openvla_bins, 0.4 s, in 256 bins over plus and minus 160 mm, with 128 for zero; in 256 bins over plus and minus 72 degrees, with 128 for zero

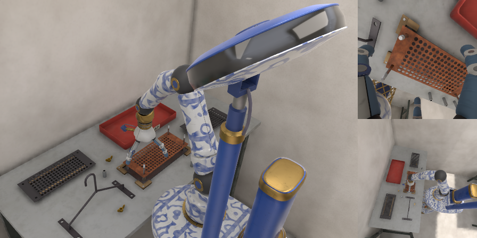R -150 144 1478, -7 79 61, 65 -43 63, 142, tips 0 -96 138, 83 48 138, -83 48 138. Base. Camera 1130, 7 -79 -61

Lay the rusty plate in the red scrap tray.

132 127 129 128 128 128 255 128 128 128 128 128 128 128 128 128 128 128 128
